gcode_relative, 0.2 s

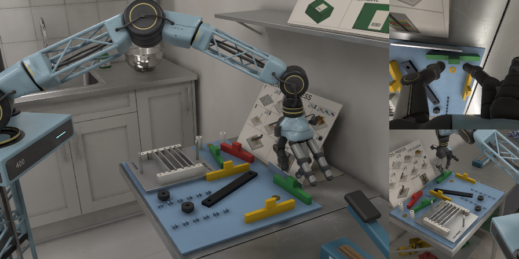R 897 263 899, 3 -4 -100, 67 -74 5, 40, tips 0 -33 176, 30 125 157, 0 31 178, -30 125 157. Camera 896 -881 1489, -24 90 -37, 97 24 -4

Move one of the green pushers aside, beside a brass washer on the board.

G91 G1 X1.8 Y0.0 Z-2.4 A0.0 B0.1 C-0.5 S41.3
